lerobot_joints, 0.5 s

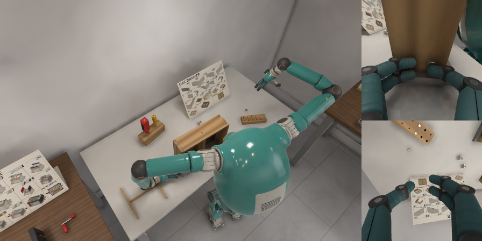R joints 57 106 -20 117 114 -79 -70, 418 -334 311, 27 23 -94, -32 94 13, 24, tips 0 -21 146, 12 21 147, -12 20 147. L joints 53 93 -116 97 25 76 97, 223 334 38, 20 -97 -14, -98 -21 0, 18, tips 0 18 129, 12 -17 131, -12 -17 131. Torso joints 450. Base. Camera -397 543 1403, 56 -22 -80, -38 -92 -2
{"right_j1.pos": 57.0, "right_j2.pos": 106.2, "right_j3.pos": -19.6, "right_j4.pos": 117.0, "right_j5.pos": 114.4, "right_j6.pos": -79.3, "right_j7.pos": -70.0, "right_grip.pos": 19, "right_thumb_x.pos": 0.0, "right_thumb_y.pos": -21.0, "right_thumb_z.pos": 145.8, "right_index_x.pos": 11.5, "right_index_y.pos": 20.6, "right_index_z.pos": 146.9, "right_middle_x.pos": -11.5, "right_middle_y.pos": 19.6, "right_middle_z.pos": 146.7, "left_j1.pos": 53.0, "left_j2.pos": 92.9, "left_j3.pos": -115.9, "left_j4.pos": 97.2, "left_j5.pos": 24.8, "left_j6.pos": 76.2, "left_j7.pos": 97.2, "left_grip.pos": 14, "left_thumb_x.pos": 0.0, "left_thumb_y.pos": 17.8, "left_thumb_z.pos": 128.9, "left_index_x.pos": 11.5, "left_index_y.pos": -17.2, "left_index_z.pos": 131.0, "left_middle_x.pos": -11.5, "left_middle_y.pos": -16.8, "left_middle_z.pos": 130.9, "t1.pos": 450.4, "forward.pos": 0.0, "left.pos": 0.0, "turn_left.pos": 0.0}

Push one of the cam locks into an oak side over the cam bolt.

{"right_j1.pos": 57.0, "right_j2.pos": 106.3, "right_j3.pos": -19.6, "right_j4.pos": 117.0, "right_j5.pos": 114.5, "right_j6.pos": -79.3, "right_j7.pos": -70.0, "right_grip.pos": 19, "right_thumb_x.pos": 0.0, "right_thumb_y.pos": -21.0, "right_thumb_z.pos": 145.8, "right_index_x.pos": 11.5, "right_index_y.pos": 20.4, "right_index_z.pos": 146.7, "right_middle_x.pos": -11.5, "right_middle_y.pos": 20.0, "right_middle_z.pos": 146.8, "left_j1.pos": 53.1, "left_j2.pos": 92.9, "left_j3.pos": -115.6, "left_j4.pos": 98.6, "left_j5.pos": 25.0, "left_j6.pos": 74.8, "left_j7.pos": 97.0, "left_grip.pos": 14, "left_thumb_x.pos": 0.0, "left_thumb_y.pos": 18.4, "left_thumb_z.pos": 129.3, "left_index_x.pos": 11.5, "left_index_y.pos": -17.3, "left_index_z.pos": 131.1, "left_middle_x.pos": -11.5, "left_middle_y.pos": -16.7, "left_middle_z.pos": 130.9, "t1.pos": 450.4, "forward.pos": 0.0, "left.pos": 0.0, "turn_left.pos": 0.0}
